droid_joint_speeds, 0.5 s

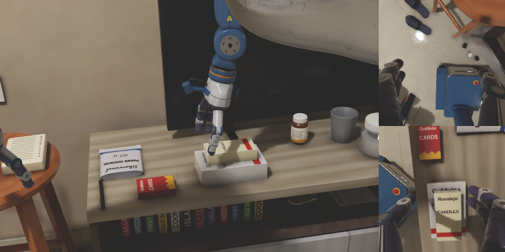R joints 95 17 97 130 -14 -103, 456 -278 111, 17 17 -97, 70 -71 0, 89, tips 0 -54 146, 12 53 147, -12 53 147. L joints 106 0 85 0 -20 90, 546 225 195, 0 0 -100, 0 -100 0, 126, tips 0 75 145, 12 -74 147, -12 -74 147. Torso joints 684. Camera -125 562 647, 54 -72 -44, -81 -58 -4

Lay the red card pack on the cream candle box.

[-0.26, -0.54, -0.57, -0.88, 0.14, 1.43, 0.28, 0.000, 0.000, 0.000, 0.000, 0.000, 0.000, 0.000, 0.000, 0.000, 0.00, 0.00, 0.00, 0.00, 0.00, 0.00, 0.00, 0.000, 0.000, 0.000, 0.000, 0.000, 0.000, 0.000, 0.000, 0.000, 0.000]
